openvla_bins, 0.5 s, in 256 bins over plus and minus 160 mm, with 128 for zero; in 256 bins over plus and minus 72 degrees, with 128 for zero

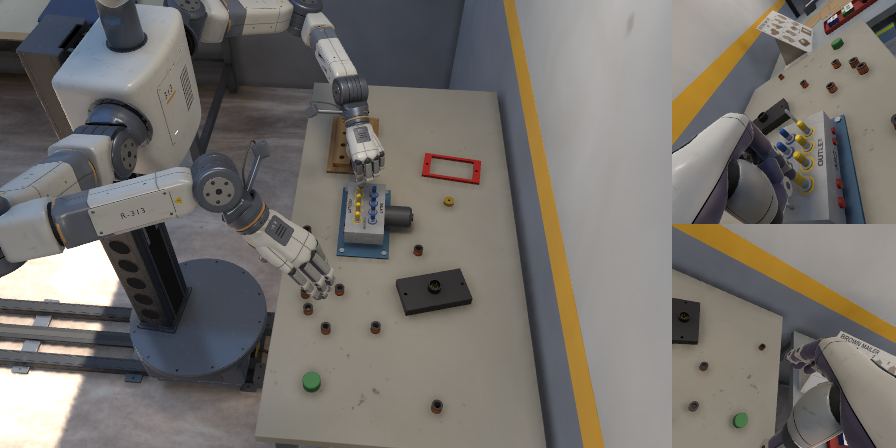R -66 74 987, 1 58 81, 93 30 -23, 96, tips 15 -12 123, 21 106 124, 4 106 125, -13 107 122, -28 104 102. L 61 -99 1440, 8 82 57, -25 -54 80, 0, tips 21 -44 80, 17 -48 125, 6 -44 74, -10 -40 66, -22 -39 59. Base. Camera 1144, 0 -63 -77

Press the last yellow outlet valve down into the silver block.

115 181 165 139 136 142 255 128 128 128 128 128 128 128 128 128 128 128 128 128 128 128 128 128 128 128 128 128 0 128 128 128 128 128 128 128 128 128 128 128 128 128 128 128 128 128 128
